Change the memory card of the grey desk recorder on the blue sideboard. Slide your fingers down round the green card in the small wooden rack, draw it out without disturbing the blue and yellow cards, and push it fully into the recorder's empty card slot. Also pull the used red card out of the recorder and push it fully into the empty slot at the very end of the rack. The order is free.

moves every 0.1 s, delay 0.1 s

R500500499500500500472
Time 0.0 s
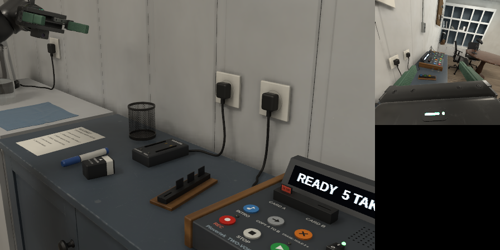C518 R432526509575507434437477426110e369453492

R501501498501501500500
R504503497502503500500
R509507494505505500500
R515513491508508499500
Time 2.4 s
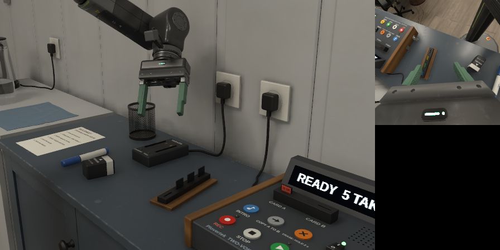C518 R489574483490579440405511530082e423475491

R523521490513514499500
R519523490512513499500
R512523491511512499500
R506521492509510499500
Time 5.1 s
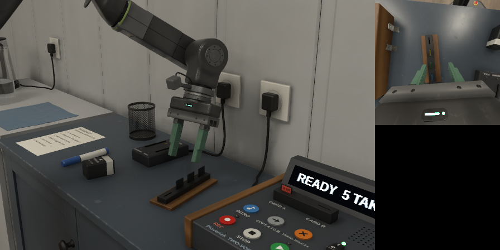C518 R501596473477593470420500560054e441487479

R505512492
R502511496
R499510498
R498507499
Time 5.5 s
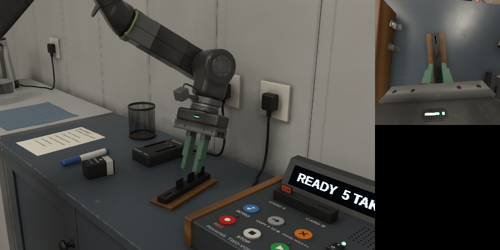C518 R504601468477593470420500560020e444491478

R499503499
R499501500
hold
R499499500500500500480
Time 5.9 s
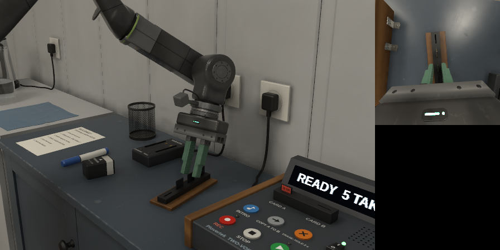C518 R504604468477593470420500560020e445492478

hold
hold
hold
hold
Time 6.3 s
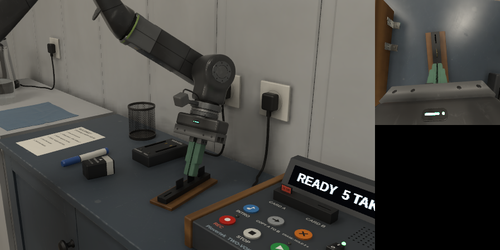C518 R504603468477593470420500560002e445492478

hold
R499495500
R499489500
R499481500
R500474499
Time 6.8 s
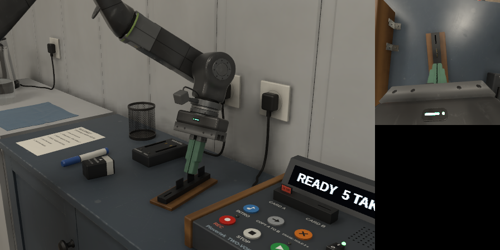C518 R504602468477593470420500560001e444491478

R503465496
R507459491500499500500
R511467487500495500500
R515479484500490500500
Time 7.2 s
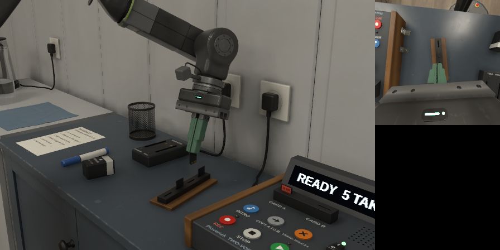C518 R506587467478593470420500560001e440485475

R518488482500485500500
R519493480500482500500
R522495477500482500500
R525496474500482499500
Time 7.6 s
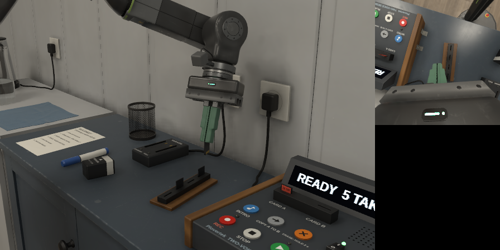C518 R514581459484593466409500542001e441484472

R526496473500481499500
R526496473499481500500
R527495474499482499500
R526496474500482499500
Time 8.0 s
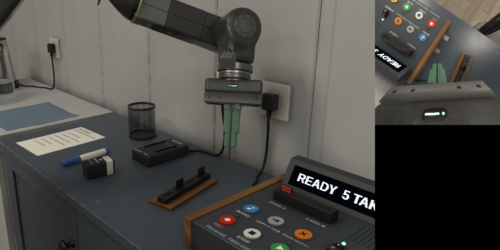C518 R525579447494593463401499515001e445487467

R526496474500481500500
R526495474500481500500
R527495475500482499500
R526495475500482499500
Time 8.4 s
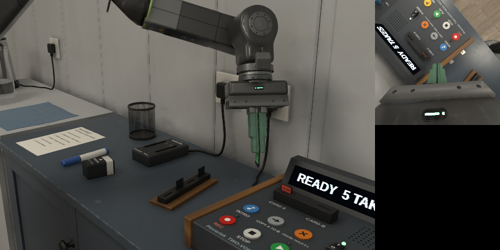C518 R537578436504593463401499487001e448491461

R526495475500482499500
R526496475500482499500
R527496475500481499500
R525496477500481500500
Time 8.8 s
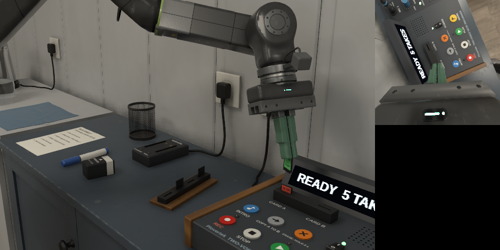C518 R549576425515593466408500460001e452497454

R519497482499483500500
R513501488499485499500
R511508490500490499500
R511516489
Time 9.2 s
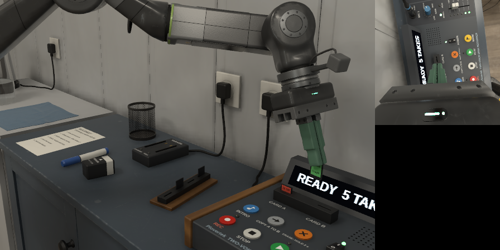C518 R559575416523593471422500438001e456502449

R507520492500499500500
R502518497
R499512500
R499507501500500499500
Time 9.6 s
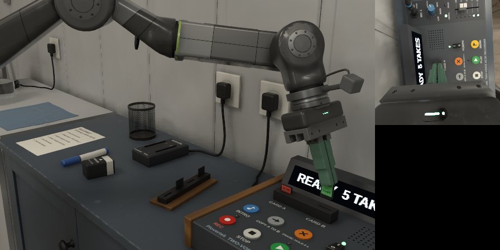C518 R562582413524593472424500435001e459509447

R499503501
hold
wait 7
R499499501
hold
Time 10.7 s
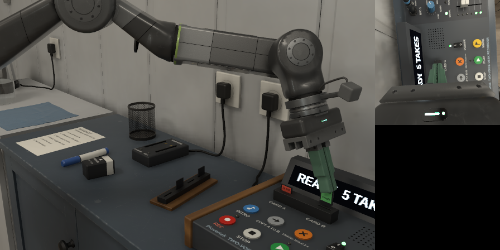C518 R562585413525593472424500435001e459510447

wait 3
R498502500
R498503500
R499502500
R499501500
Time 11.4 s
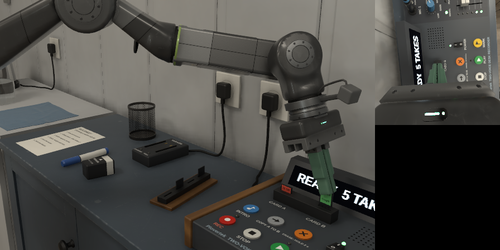C518 R562587413525593472424500435001e459510447

R498501500
hold
hold
R500500501
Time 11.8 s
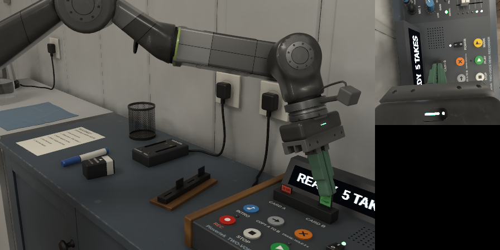C518 R562587413525593472424500435001e459510447

R500500502
hold
R499501502
R498502502
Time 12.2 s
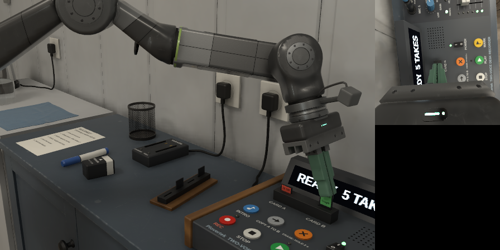C518 R562587413524593472424500435001e460511447

R498504502
R499504501
R499505501
R499505501
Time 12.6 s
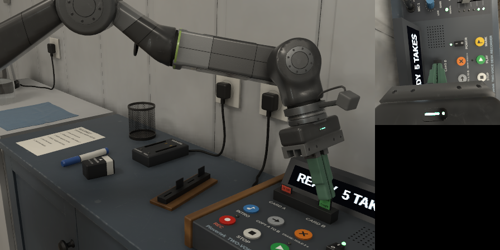C518 R562589413524593472424500435001e460511447

R499506501
R499506501
R499505501
R499505500
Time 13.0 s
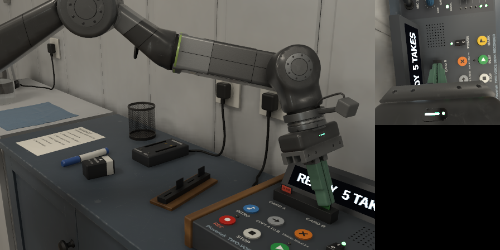C518 R562592413525593472424500435001e460512447

hold
R499500501500500500500
hold
hold
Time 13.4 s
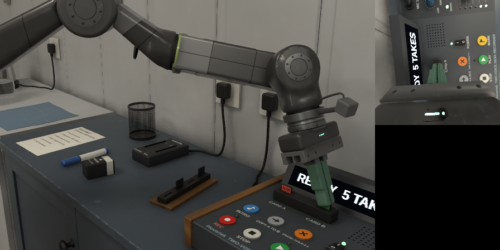C518 R562592413525593471424500435001e460512447

hold
hold
hold
R499500501500500500519
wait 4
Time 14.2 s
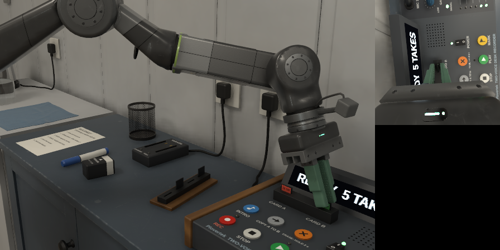C518 R562592413525593471424500435020e460512447

hold
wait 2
R499499499
hold
hold
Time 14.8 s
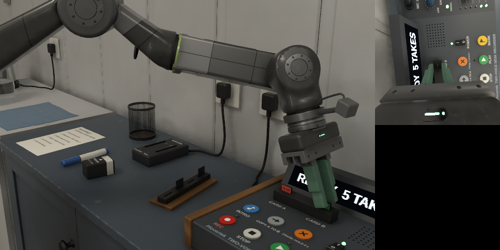C518 R562592413525593471424500435020e460512447

hold
R498494502
R495489504
R490486510499500499500
R484486517
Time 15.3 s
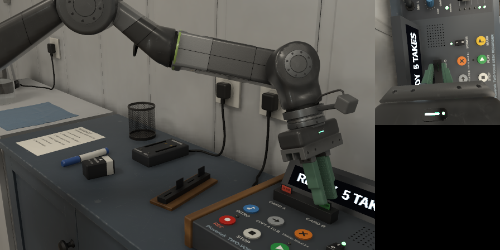C518 R561590414525593471424500435020e459510447

R481490521
R480496521
R482500520
R484502517
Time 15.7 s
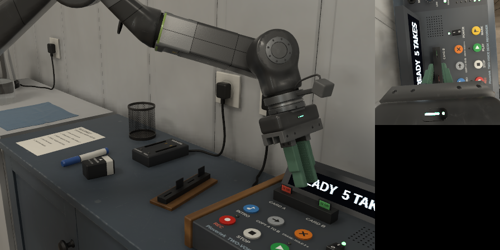C518 R554586422526592471424500435020e454499452

R488506513
R492510509
R495510505
R497509502500499500500
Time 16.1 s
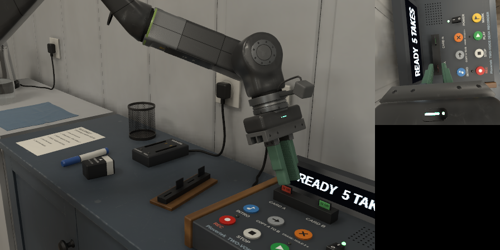C518 R549589428525592471424500435020e451495455

R499506500
R500503500
R499501500
hold
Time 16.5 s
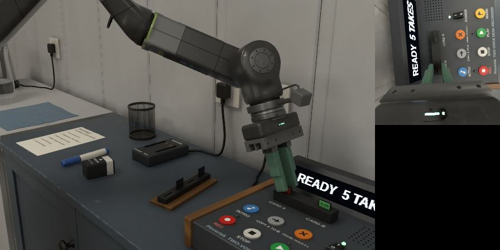C518 R549592428526592471425500434020e452496455

hold
R499499500500500500480
hold
hold
hold
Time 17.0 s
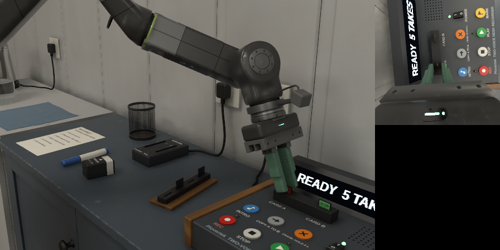C518 R549592428526592471425500434014e452496455

hold
hold
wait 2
R499494500
R499488500
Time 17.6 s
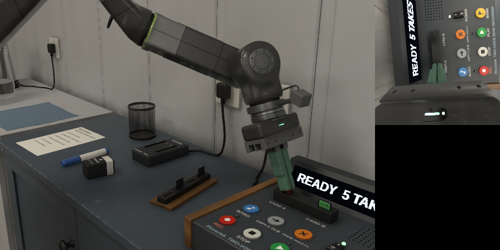C518 R549592428526592471425500434001e452496455

R499483500
R498479501
R494471503
R489466505500501500500
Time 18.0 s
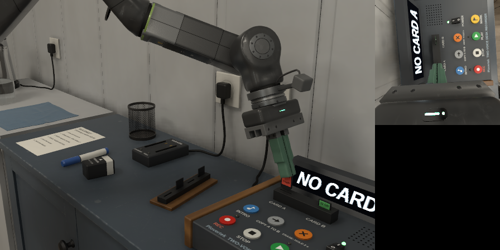C518 R548584428526592471425500434001e450493455

R484472506500507500500
R481483508500512500500
R480493508500516500500
R480497507500519500500
